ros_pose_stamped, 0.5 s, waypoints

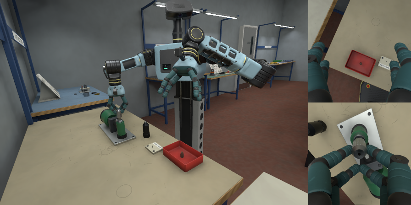R 494 -100 156, 0 0 -100, 77 -64 0, 17, tips 18 -17 131, 19 16 131, -19 6 127, -19 -6 127. L 505 267 280, 55 4 -83, 7 -100 0, 112, tips 19 66 131, 19 -66 131, -19 -66 131, -19 66 131. Base. Camera 948 521 399, -74 -62 -27, -63 78 -6
right_pose: {position: {x: 0.4938, y: -0.0998, z: 0.1561}, orientation: {x: -0.904, y: -0.427, z: -0.003, w: 0.001}}
right_gripper: {position: 0.0173}
right_thumb: {thumb_x: 0.0183, thumb_y: -0.0171, thumb_z: 0.1307}
right_index: {index_x: 0.0186, index_y: 0.0164, index_z: 0.1311}
right_middle: {middle_x: -0.0186, middle_y: 0.0055, middle_z: 0.1270}
right_ring: {ring_x: -0.0186, ring_y: -0.0057, ring_z: 0.1272}
left_pose: {position: {x: 0.5047, y: 0.2668, z: 0.2803}, orientation: {x: -0.956, y: -0.034, z: -0.290, w: 0.011}}
left_gripper: {position: 0.1117}
left_thumb: {thumb_x: 0.0186, thumb_y: 0.0660, thumb_z: 0.1309}
left_index: {index_x: 0.0186, index_y: -0.0660, index_z: 0.1312}
left_middle: {middle_x: -0.0186, middle_y: -0.0657, middle_z: 0.1313}
left_ring: {ring_x: -0.0186, ring_y: 0.0658, ring_z: 0.1312}
base: {forward: 0.0000, left: 0.0000, turn_left: 0.000}

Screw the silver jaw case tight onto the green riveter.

right_pose: {position: {x: 0.4859, y: -0.0852, z: 0.1563}, orientation: {x: -1.000, y: 0.030, z: 0.000, w: -0.002}}
right_gripper: {position: 0.0023}
right_thumb: {thumb_x: 0.0184, thumb_y: -0.0021, thumb_z: 0.1244}
right_index: {index_x: 0.0186, index_y: -0.0067, index_z: 0.1208}
right_middle: {middle_x: -0.0186, middle_y: -0.0049, middle_z: 0.1209}
right_ring: {ring_x: -0.0186, ring_y: 0.0047, ring_z: 0.1210}
left_pose: {position: {x: 0.5045, y: 0.2665, z: 0.2804}, orientation: {x: -0.956, y: -0.034, z: -0.290, w: 0.011}}
left_thumb: {thumb_x: 0.0186, thumb_y: 0.0662, thumb_z: 0.1308}
left_index: {index_x: 0.0186, index_y: -0.0662, index_z: 0.1307}
left_middle: {middle_x: -0.0186, middle_y: -0.0657, middle_z: 0.1312}
left_ring: {ring_x: -0.0186, ring_y: 0.0662, ring_z: 0.1311}
base: {forward: -0.0001, left: 0.0001, turn_left: 0.000}
